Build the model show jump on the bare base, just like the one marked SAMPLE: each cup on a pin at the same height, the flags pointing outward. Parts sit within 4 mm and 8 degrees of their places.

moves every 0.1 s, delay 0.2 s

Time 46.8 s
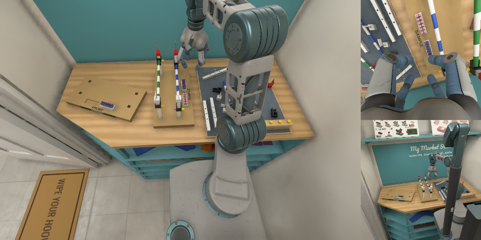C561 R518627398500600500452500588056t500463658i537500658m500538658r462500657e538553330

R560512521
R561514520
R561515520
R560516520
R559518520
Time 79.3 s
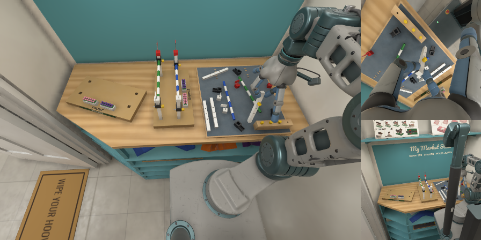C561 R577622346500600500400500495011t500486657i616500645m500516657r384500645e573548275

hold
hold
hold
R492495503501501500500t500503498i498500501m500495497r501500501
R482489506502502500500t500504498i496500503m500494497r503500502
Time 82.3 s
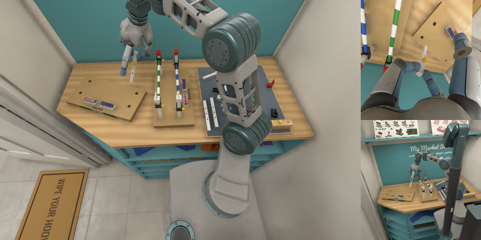C561 R452614387469594516411466530010t500486657i605500652m500516657r395500652e526558329

R500515501490499495500
R501505501493500495500
R501502501497500498500
hold
hold
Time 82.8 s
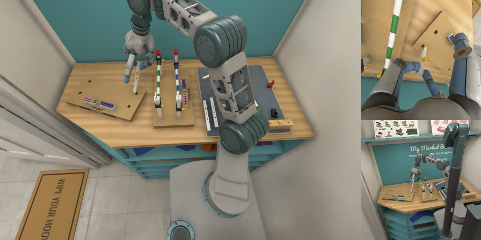C561 R453622387473596503409474533010t500486657i605500652m500516657r395500652e521562337

hold
hold
hold
R500503499500501501500
R500506498501501501500
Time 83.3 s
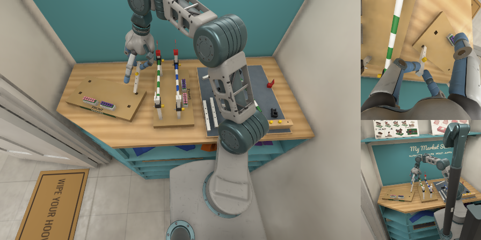C561 R453622387473596503409474533010t500486657i605500652m500516657r395500652e521562337

R501506499501501501500
R501505500
R501504501
R502502501
R503500502
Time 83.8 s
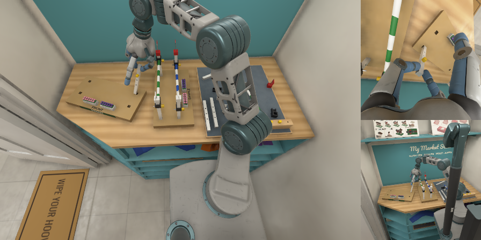C561 R453625387472596504410472534010t500486657i605500652m500516657r395500652e523562335

R503500502
R503501502
R502500500500500499500
R495498497502500495500
R487497494505500491500
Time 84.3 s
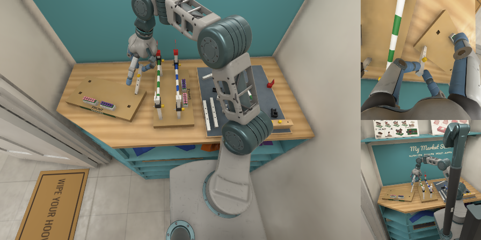C561 R455625387472596504410473534010t500486657i605500652m500516657r395500652e523562336

R482498491506500489500
R482498491506500489500
R483500491506500488500
R483501490506500489500
R489501492504500493500
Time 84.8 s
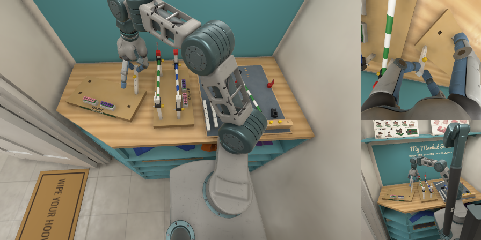C561 R447624384490599513406486532010t500486657i605500652m500516657r395500652e509563330

hold
R502500500
R500500500501500499500
hold
R500500499
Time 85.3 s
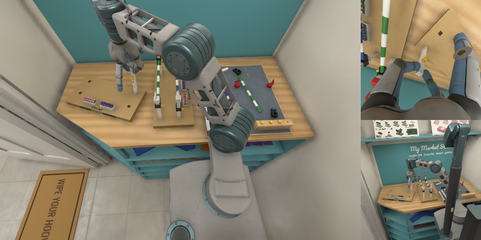C561 R445625382496599517406490532010t500486657i605500652m500516657r395500652e502562327

hold
R497501498501500498500
R490504495503500494500
R488506493503500493500
R491507494503500495500
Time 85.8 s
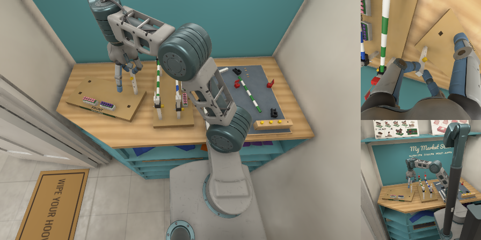C561 R443625382500598519405494531010t500486657i605500652m500516657r395500652e497562326

R498506497
R500505499
R499503499500500499500
R499502500
hold
